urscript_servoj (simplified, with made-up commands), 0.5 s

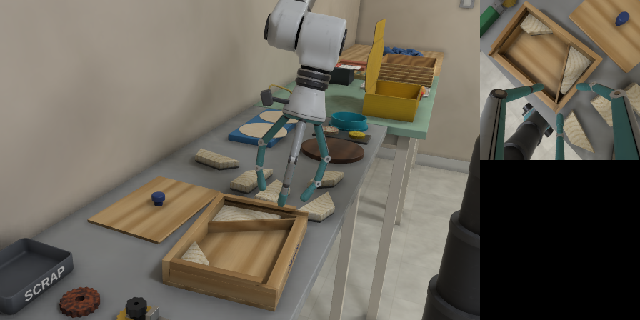R joints 93 21 -117 115 -108 53 -6, 353 63 79, 9 23 -97, 29 -94 -19, 79, tips 0 -46 200, 40 23 200, -40 23 199. Torso joints 484. Base. Camera 97 818 463, 39 -84 -37, -90 -43 4
servoj([1.6169, 0.3606, -2.0472, 2.0139, -1.8923, 0.9295, -0.1008])
rq_move(140)
set_thumb([0.000, -0.046, 0.200])
set_index([0.040, 0.023, 0.200])
set_middle([-0.040, 0.023, 0.199])
set_torso([0.484])
set_base([0.000, 0.000, 0.0000])

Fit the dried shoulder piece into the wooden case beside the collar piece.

servoj([1.7661, 0.3874, -2.2116, 2.0944, -1.7268, 0.9631, -1.0062])
rq_move(139)
set_torso([0.482])
